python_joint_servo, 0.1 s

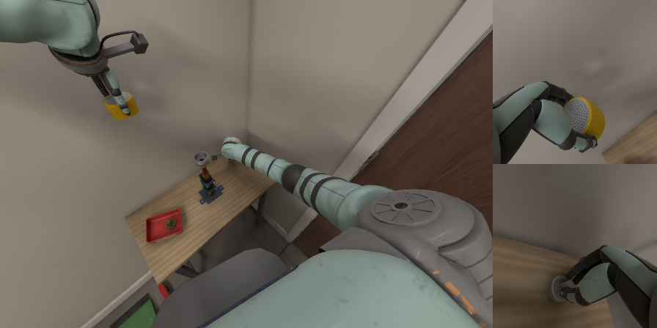R joints 45 20 -35 53 28 -68 76, 616 -218 798, -1 0 -100, 93 -36 0, 14, tips 13 25 104, 17 51 106, 3 53 105. L joints 123 46 -95 94 116 -97 121, 523 70 1231, -1 0 -100, -94 -33 1, 51, tips 13 -6 104, 17 -70 105, 4 -70 105. Torso joints 322. Base. Camera 91 -35 1446, 55 -29 -78, -44 -90 2
right.servo_j([0.779, 0.350, -0.618, 0.927, 0.482, -1.178, 1.328])
right.gripper.move(0.014)
right.move_thumb(0.013, 0.025, 0.104)
right.move_index(0.017, 0.051, 0.106)
right.move_middle(0.003, 0.053, 0.105)
left.servo_j([2.141, 0.802, -1.657, 1.632, 2.024, -1.698, 2.108])
left.gripper.move(0.051)
left.move_thumb(0.013, -0.006, 0.104)
left.move_index(0.017, -0.070, 0.105)
left.move_middle(0.004, -0.070, 0.105)
torso.move(0.322)
base.move(0.000, 0.000, 0.000)

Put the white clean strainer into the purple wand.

right.servo_j([0.782, 0.341, -0.625, 0.894, 0.468, -1.146, 1.324])
right.gripper.move(0.007)
right.move_thumb(0.013, 0.029, 0.104)
right.move_index(0.017, 0.048, 0.105)
right.move_middle(0.003, 0.048, 0.105)
left.gripper.move(0.036)
left.move_thumb(0.014, -0.030, 0.102)
left.move_index(0.016, -0.055, 0.104)
left.move_middle(0.004, -0.061, 0.103)
